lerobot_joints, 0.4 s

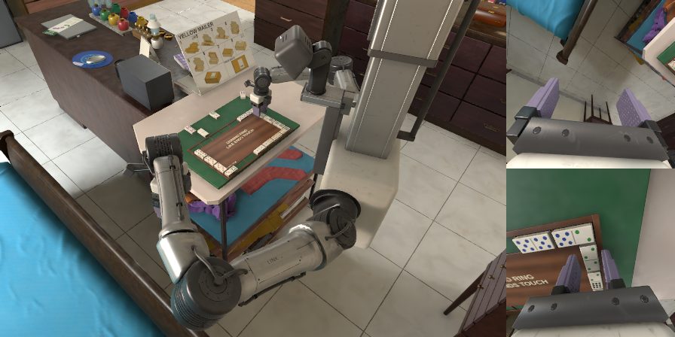R joints 71 80 -80 102 85 -81 45, 442 -507 39, 0 0 -100, -39 -92 0, 36. L joints 126 56 -103 113 114 -98 56, 438 281 303, 0 0 -100, 0 -100 0, 94. Torso joints 232. Base. Camera 90 761 1010, 20 -67 -72, -95 -31 3
{"right_j1.pos": 70.6, "right_j2.pos": 80.0, "right_j3.pos": -80.2, "right_j4.pos": 101.6, "right_j5.pos": 84.9, "right_j6.pos": -81.3, "right_j7.pos": 44.6, "right_grip.pos": 38, "left_j1.pos": 125.5, "left_j2.pos": 56.5, "left_j3.pos": -103.3, "left_j4.pos": 112.7, "left_j5.pos": 114.2, "left_j6.pos": -97.9, "left_j7.pos": 55.6, "left_grip.pos": 100, "t1.pos": 231.8, "forward.pos": 0.0, "left.pos": 0.0, "turn_left.pos": 0.0}

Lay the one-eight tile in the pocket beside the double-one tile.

{"right_j1.pos": 74.0, "right_j2.pos": 70.8, "right_j3.pos": -78.3, "right_j4.pos": 93.5, "right_j5.pos": 84.7, "right_j6.pos": -86.7, "right_j7.pos": 45.9, "right_grip.pos": 38, "left_j1.pos": 125.5, "left_j2.pos": 56.5, "left_j3.pos": -103.4, "left_j4.pos": 112.7, "left_j5.pos": 114.1, "left_j6.pos": -97.9, "left_j7.pos": 55.5, "left_grip.pos": 100, "t1.pos": 232.4, "forward.pos": 0.0, "left.pos": 0.0, "turn_left.pos": 0.0}
